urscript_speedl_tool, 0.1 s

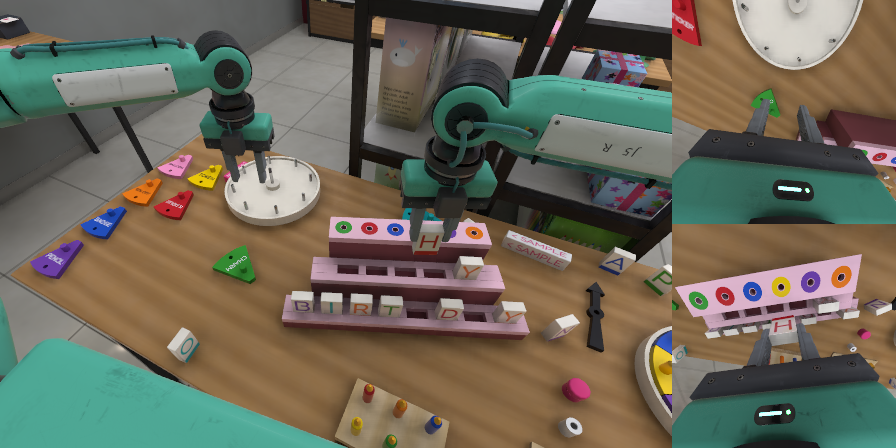R 144 380 327, 1 100 -1, 100 -1 -3, 37. L -168 405 494, -2 100 0, 100 2 -6, 42. Base. Camera 1390, 0 74 67, 100 0 0

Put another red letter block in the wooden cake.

speedl(in_tool([-0.014, -0.231, 0.057, 0.00, 0.00, 0.00]), a=5) # right
rq_move(189) # right
speedl(in_tool([0.000, 0.000, 0.000, 0.00, 0.00, 0.00]), a=5) # left
rq_move(158) # left
set_base([0.000, 0.000, 0.00])
